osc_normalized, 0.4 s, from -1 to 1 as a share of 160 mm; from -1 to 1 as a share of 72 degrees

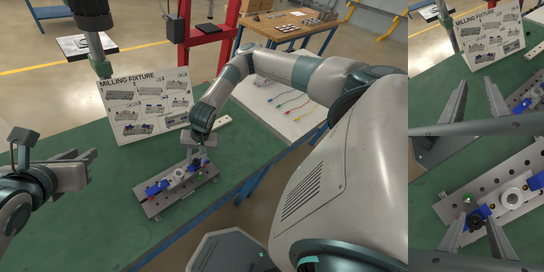R 424 -124 953, 1 0 -100, 86 52 1, 42. L 593 162 1187, 50 -61 -61, -77 -64 0, 35. Camera 220 255 1603, 29 -60 -75, -84 -54 10

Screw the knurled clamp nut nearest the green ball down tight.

[0.000, -0.004, 0.001, -0.005, 0.000, 0.655, 0.34, 0.000, 0.000, 0.000, 0.000, 0.000, 0.000, 0.46]
